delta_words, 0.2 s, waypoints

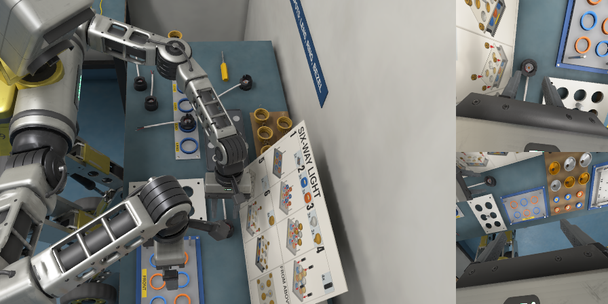R -50 770 287, 0 100 0, 11 0 -99, 110. L 66 1008 488, 0 95 -30, -100 -1 -3, 44. Base. Camera 1081, 6 83 56, 100 -7 0

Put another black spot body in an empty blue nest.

R right 0 L right 7 down 8 near 13 tipnear 2 ccw 4 tipright 1
